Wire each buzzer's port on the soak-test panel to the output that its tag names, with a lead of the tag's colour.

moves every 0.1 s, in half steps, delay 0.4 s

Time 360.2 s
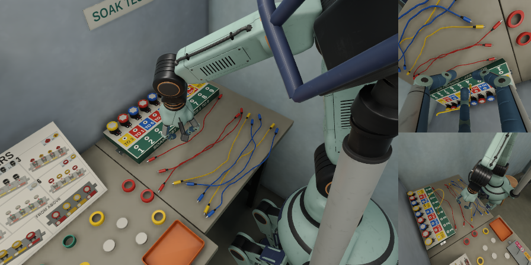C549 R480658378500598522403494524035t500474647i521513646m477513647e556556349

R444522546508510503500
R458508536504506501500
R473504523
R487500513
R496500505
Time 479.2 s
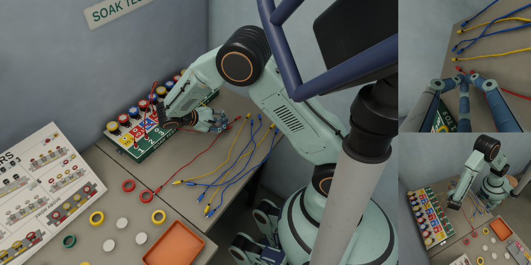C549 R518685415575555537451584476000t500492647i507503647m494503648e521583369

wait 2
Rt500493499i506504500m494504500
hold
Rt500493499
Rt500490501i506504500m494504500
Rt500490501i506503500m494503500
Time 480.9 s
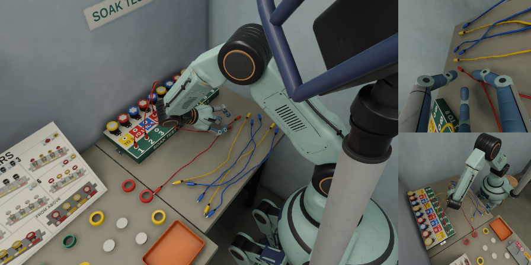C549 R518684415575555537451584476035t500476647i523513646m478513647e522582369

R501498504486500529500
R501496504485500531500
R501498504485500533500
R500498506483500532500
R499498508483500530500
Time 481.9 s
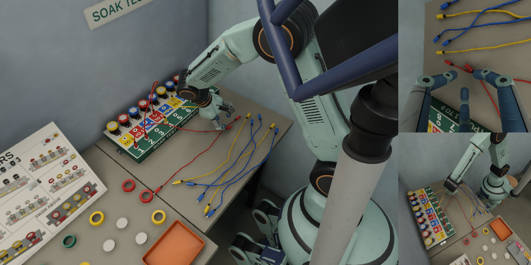C549 R517684417544587521422548461036t500476647i523513646m477513647e539568367

R500500506485500531500
R501500504489500526500
R501500504491500520500
R499500504494500513500
hold
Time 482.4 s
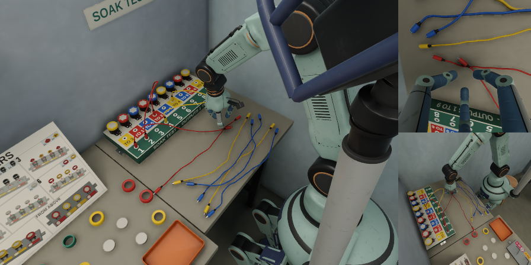C549 R516684418515599507412517456036t500476647i523513646m477513647e549563367

hold
hold
hold
hold
hold
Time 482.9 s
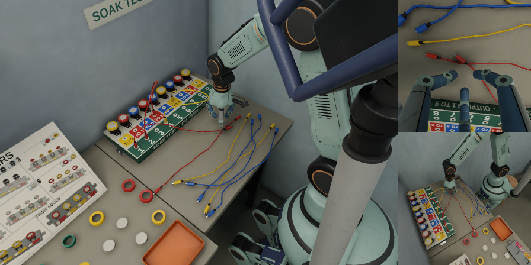C549 R515684419502600501410502456036t500476647i523513646m477513647e553562367

Ri510506501m491505501
Ri513507503m487507503
Ri513507503m487507503
Ri512507501m488507501
Ri510506500m490506500
Ri509505499m491505499
Ri509505499m491505499
Ri509505498m491505498
Ri507504498m492505498
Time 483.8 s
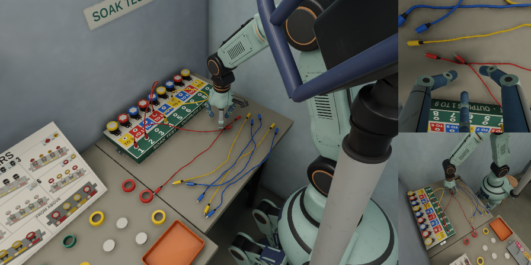C549 R515684419502600501410503456056t500476647i537521649m464520649e553562367

hold
hold
Ri487492500m513492500
Ri487493500m513493500
Ri488493500m512493500
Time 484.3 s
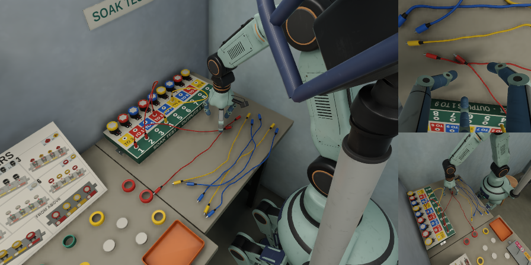C549 R515684419502600501410503456076t500476647i550528647m451528648e553562367

Ri490495500m510494500
Ri491495501m509495501
Ri491495500m509495500
Ri491495500m509495500
Ri491495499m509495499
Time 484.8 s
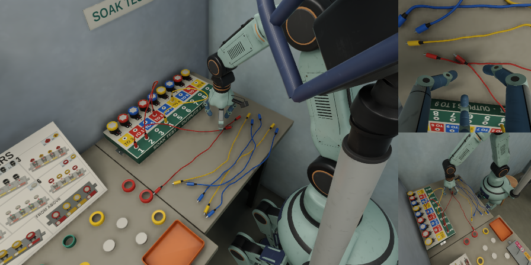C549 R515684419502600501410503456062t500476647i540523647m460523647e553562367

Rm507496499
hold
hold
Ri499499500
R502502501
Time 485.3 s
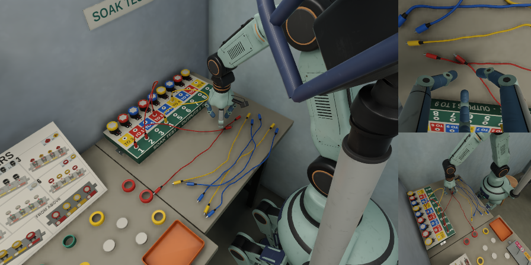C549 R515684419502600501410503456043t500476647i527516647m473516647e553562367

R507506498500504500500
R514510496500510500500
R521518495500516500500
R525528494500518500500
R523532495500516500500
R516530497500512500500
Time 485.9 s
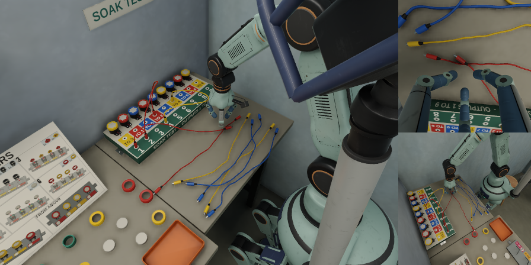C549 R516685419502600501410503457036t500476647i523513647m476514646e553562367

R507522498
R503514499
hold
hold
hold
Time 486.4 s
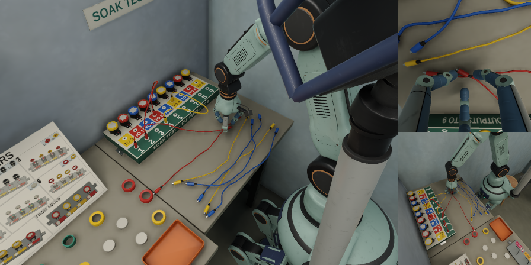C549 R522692418502600501405503470036t500476647i523513647m477514646e553563370

hold
Ri499500500
hold
hold
hold
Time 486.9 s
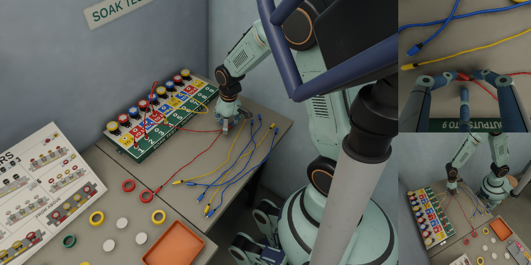C549 R522693417503600501405503470036t500476647i523513647m477514646e552564370

hold
Ri499499500
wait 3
R500508500i492496502m507496502
R500516500i492496502
R500512500i492495500m508496501
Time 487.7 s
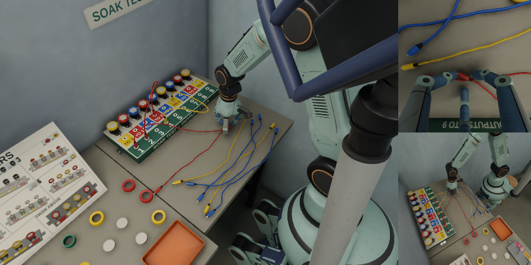C549 R522693417503600501405503470035t500476647i522513646m477514646e552564370

Ri490494498m510494499
Rt500500499i489493497m510494498
Ri489493497m509494499
Ri490494496m510494498
Rm511494497
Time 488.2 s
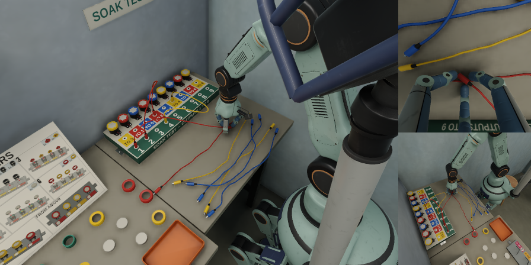C549 R522695417502600501405503470024t500475647i514508648m483510648e551564371

Rt500502500i492497495m511495495
Rt500505500i494500496m510497494
hold
hold
Rt500502499i499503499m498502499
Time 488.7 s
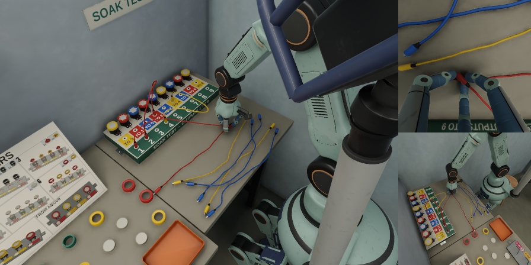C549 R522695418502600501405502470016t500473647i510503647m490504648e551564371

Ri499504500m496502499
R499504497500500494500t500502499i498504500m496502499
R497502497502500488500t500502499m498500499
R494502498505500479500i498501500m501498500
R494500500510502470500i500499501m504497501
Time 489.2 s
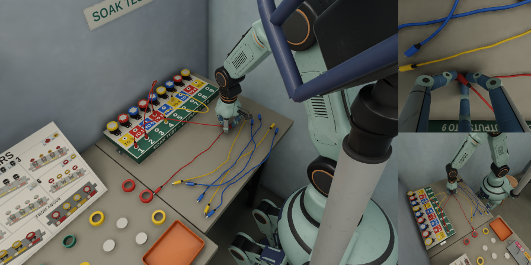C549 R522695418503600501405503470017t500475647i511506647m490506647e551564371

R494500500512502464500t500498501i502497501m504498501
R494500500513500462500i503496501m506497501
R496502499512500464500t500498501i503495500m507497499
R496502499513500462500t500500501i501496499m507498499
R494502498513500462500t500502500i498499498m505499497
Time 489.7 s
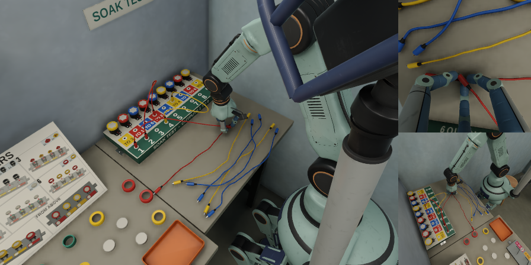C549 R522695417521597506407522471017t500476646i509508647m488507647e547566371

R492500499511500462500t500504499i494502497m502501497
R494500498511500462500
R494502498512500464500
R494502498512500464500
R494502498512500466500
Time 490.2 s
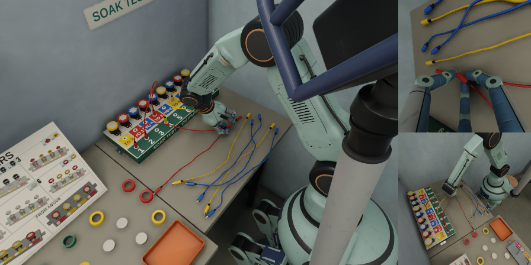C549 R521694417553583516421556475016t500474648i514503647m493505647e535574373

R496502499509500474500
R498500499506500483500
hold
R500500500501500498500
hold
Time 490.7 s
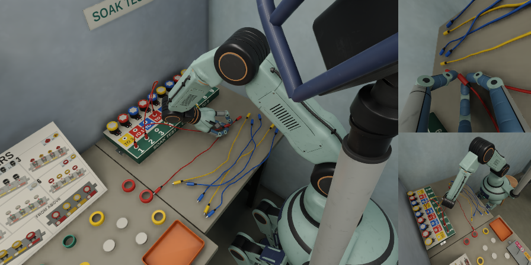C549 R520694417577559524444581482016t500476647i511506646m491506646e521587375

hold
Rt500513500i498501501m497499501
Ri497501502m496499502
Rt500511500i496500502m496498503
Ri495498500
Ri496495498m501498500
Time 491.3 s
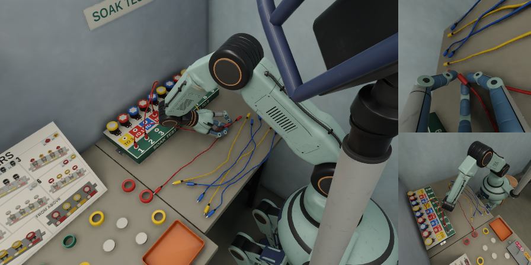C549 R520694417580554525448584484016t500476647i511506646m491506646e518591375

Ri497493496m503500498
hold
hold
hold
hold
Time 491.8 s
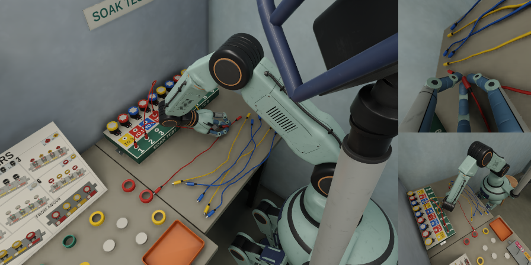C549 R520694417580555525448584484011t500486648i509508649m486505649e518591375

hold
hold
Rt500512495i490494494m512495494
R500498500t500519490i480488487m522490487
R500494500t500525485i473484479m528486479
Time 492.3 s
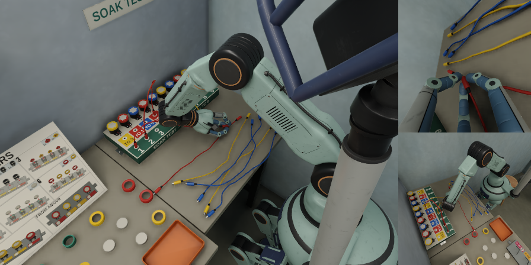C549 R520694417580555525448584484010t500485648i510506647m488505647e518591375

R500490500t500518490i479487485m520490487
R500482500t500516491i480487486m519491488
R500476500
R500474500m519492488
R500472500
R500476500
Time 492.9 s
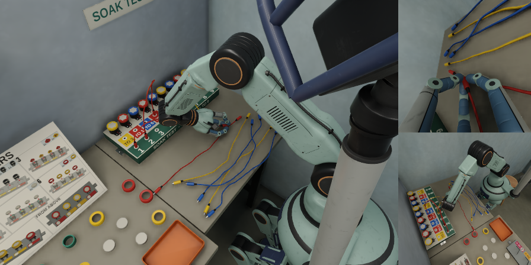C549 R520692417580555525448584484006t500489647i508506647m490504646e519590375

R500480500i481488487m519491488
R500488500
R500492500
hold
hold
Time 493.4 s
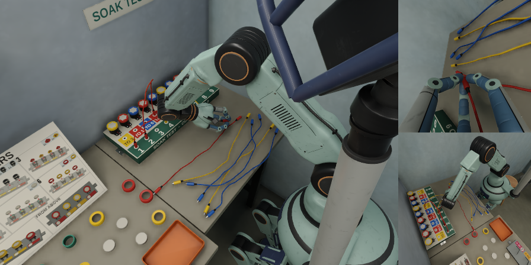C549 R520686417580555525448584484006t500489647i508506647m490504646e521586373

hold
hold
R502506501499500504500
R504512501497500509500
R506520502495500513500
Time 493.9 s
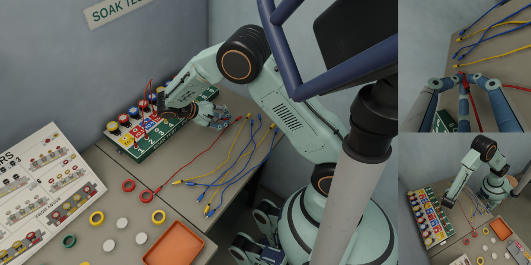C549 R520684417580555525448584484006t500489647i508506647m490504646e522585373

R506528502494500517500
R506530502494500517500
R504530501494500517500
R502524501495500515500
R500514500495500513500
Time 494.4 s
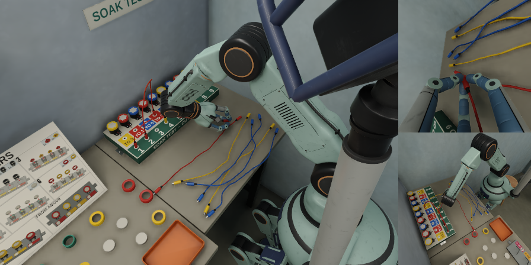C549 R521687417576561523442579482006t500489647i508506647m490504646e524584373

R500506500
hold
hold
hold
Rt500493499i506503500m494503500
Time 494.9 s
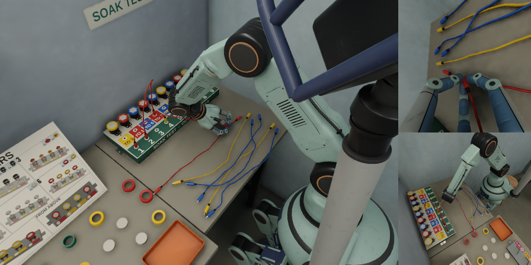C549 R521694417567572520432570478006t500489647i508506647m490504646e526582374

hold
Rt500493498
Rt500492498i506504499m495504499
Rt500491500i506503499m494505499
Rt500494501i507503500m493506500
Ri507503501m494505501
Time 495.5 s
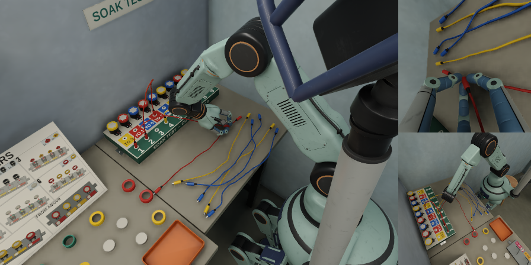C549 R522694417567572520432570478012t500484646i511508646m487505646e527581374

Rt500500501
Ri507503502
Ri508505502m498502502
Ri510506502m497503502
Ri509508502m497504502
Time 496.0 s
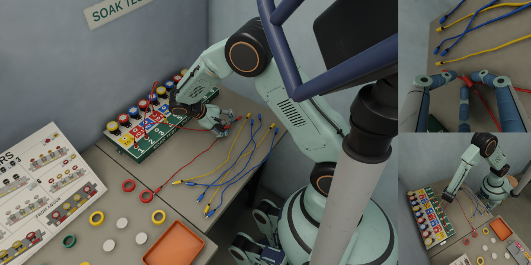C549 R522694417567572520432570478032t500475646i519511646m479511646e527581374

Ri507509502m496505502
Ri504509502m496506502
R502502501501500504500i500509502
R502502501499500510500i497509502
R502500501493500519500i493508502m496505501
